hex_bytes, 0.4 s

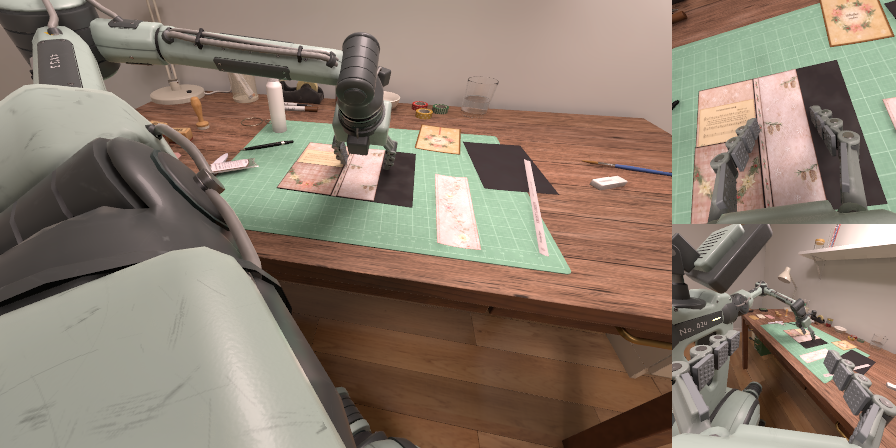R 303 56 -20, -69 7 72, 72 7 69, 116. L 60 275 515, 14 79 60, 97 0 -23, 76. Camera 1050, 0 66 75, 100 0 0

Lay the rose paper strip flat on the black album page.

80080080080080080000087380872B800800800576
